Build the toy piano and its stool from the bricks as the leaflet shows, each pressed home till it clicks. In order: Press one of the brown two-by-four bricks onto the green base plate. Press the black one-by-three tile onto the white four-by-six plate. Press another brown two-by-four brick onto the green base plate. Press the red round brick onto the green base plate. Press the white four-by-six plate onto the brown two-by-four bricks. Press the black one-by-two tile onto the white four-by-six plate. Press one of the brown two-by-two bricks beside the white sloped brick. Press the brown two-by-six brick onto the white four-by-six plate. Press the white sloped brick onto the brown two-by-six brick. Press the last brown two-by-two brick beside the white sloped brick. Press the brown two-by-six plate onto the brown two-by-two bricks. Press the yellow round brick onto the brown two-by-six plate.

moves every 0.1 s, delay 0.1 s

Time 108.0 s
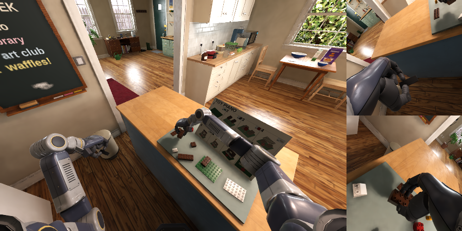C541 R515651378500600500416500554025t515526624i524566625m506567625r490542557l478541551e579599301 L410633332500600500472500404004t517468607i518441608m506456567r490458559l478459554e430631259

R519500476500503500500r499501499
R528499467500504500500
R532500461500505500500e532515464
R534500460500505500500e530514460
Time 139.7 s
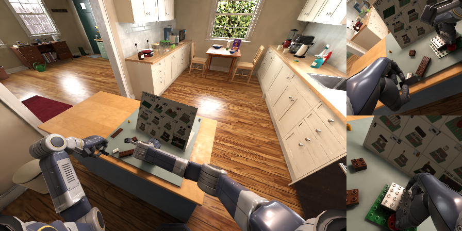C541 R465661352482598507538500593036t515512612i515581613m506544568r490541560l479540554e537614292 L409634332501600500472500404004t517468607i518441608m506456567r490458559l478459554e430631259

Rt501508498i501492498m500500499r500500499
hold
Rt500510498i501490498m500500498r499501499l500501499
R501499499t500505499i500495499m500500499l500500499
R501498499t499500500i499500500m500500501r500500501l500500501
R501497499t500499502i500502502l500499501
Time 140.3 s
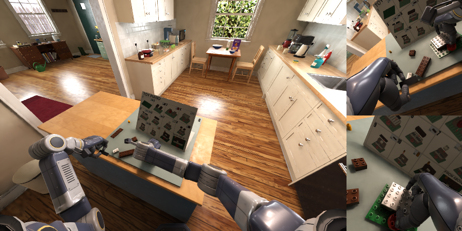C541 R465661351482598507538500593036t515512611i515581612m506544567r490542560l479540554e538615292 L409634332501600500472500404004t517468607i518441608m506456567r490458559l478459554e430631259

R501496499t500497505i500503505
R502491499m500500501e501496505
R502482499m500500503r500500502l501500502
R511478498500499500500m500500505r500499503
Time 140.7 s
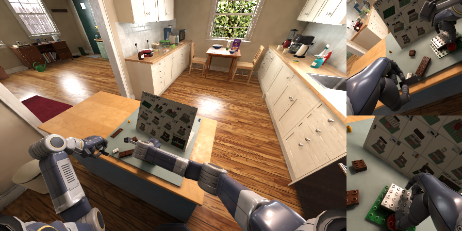C541 R465657351482598507538500593040t515509616i515584617m506544569r490541561l478539555e538613294 L409634332501600500472500404004t517468607i518441608m506456567r490458559l478459554e430631259

R527481496500496499500r500499504l500500502
R540486494500493498500m500500503l500500502
R547489493500492498500r500500502
R550492492499492498500l500500502e541514484
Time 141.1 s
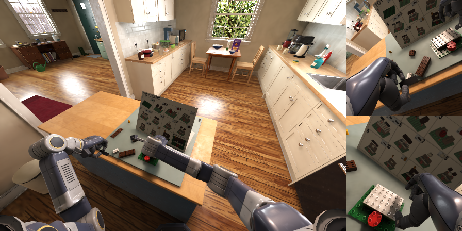C541 R478650350483598506531500595040t515509616i515584617m506544573r490540565l479539558e548617292 L409634332501600500472500404004t517468607i518441608m506456567r490458559l478459554e430631259

R550493492499492497500r500500501e539512481
R550492492499492497500m500500501e535512477
R550492492499492498500e532512473
R550492493500492498500e528510471
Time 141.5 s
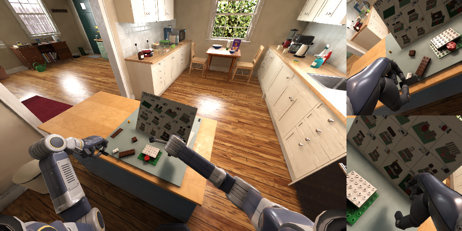C541 R500647346486599503519500598040t515509616i515584617m506544574r490540566l478539559e565623282 L409634332501600500472500404004t517468607i518441608m506456567r490458559l478459554e430631259

R550492493500492497500e524508470
R551493492499492497500e520507470
R551493492499493497500e517506471
R550492492499492497500e514505473
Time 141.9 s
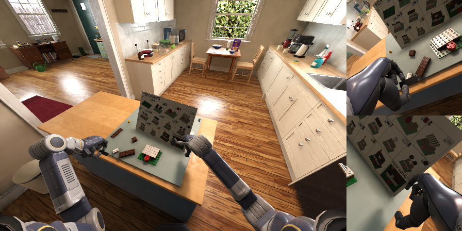C541 R525643343489599501505500600040t515509616i515584617m506544575r490540566l478539559e577628265 L409634332501600500472500404004t517468607i518441608m506456567r490458559l478459554e430631259

R550492493500492497500e512503474
R550492493500492498500e512501476
R550492492500492498500e512500480
R551492492500492497500e512498483
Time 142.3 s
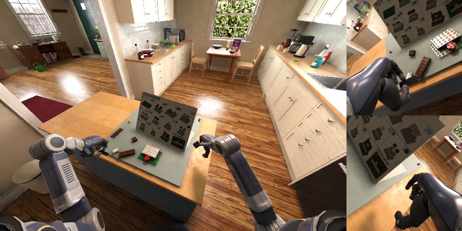C541 R547640340492600500493499600040t515509616i515584617m506544575r490540566l478539559e582629254 L409634332501600500472500404004t517468607i518441608m506456567r490458559l478459554e430631259

R551492492500492497500e514496486
R550492492500492497500e516494488
R550493492500492497500e518492490
R550492492500492497500e519490492
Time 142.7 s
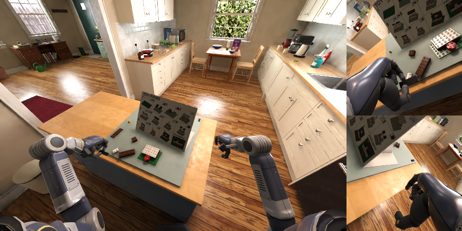C541 R569637337497600500480499598040t515509616i515584617m506544575r490540566l478539559e588627248 L409634332501600500472500404004t517468607i518441608m506456567r490458559l478459554e429631259

R548492492500492498500e520489493
R542493493500493498500
R531495495500495498500
R518497497
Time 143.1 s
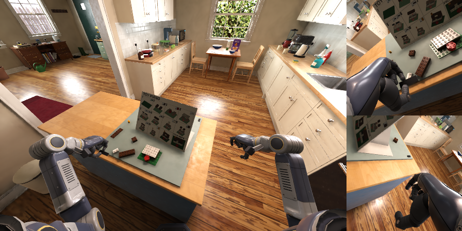C541 R587634334500600500470500595040t515509616i515584617m506544575r490540566l478539559e595623245 L409634332500600500472500404004t517468607i518441608m506456567r490458559l478459554e429631259

R507499498500499500500
hold
R500499499
hold
hold
